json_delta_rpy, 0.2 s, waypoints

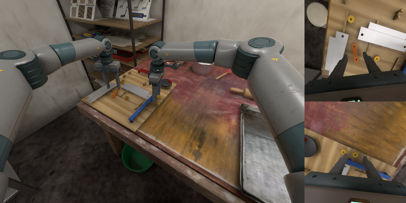R 678 -24 65, 0 0 -100, -95 30 0, 60. L 778 248 64, 0 0 -100, -16 -99 0, 60. Base. Head 0 42. Camera 141 1 515, 74 0 -67, 0 -100 0

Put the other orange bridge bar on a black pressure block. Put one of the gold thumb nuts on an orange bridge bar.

{"right": {"position": {"x": 0.1, "y": -0.4, "z": -10.9}, "rotation": {"roll": 0.0, "pitch": 0.1, "yaw": -0.5}, "grip": 0.31}, "left": {"position": {"x": -0.7, "y": -0.4, "z": -11.2}, "grip": 0.27}, "base": {"forward": -0.1, "left": 0.0, "turn_left": 0.0}, "head": {"pan": -0.1, "tilt": 0.0}}
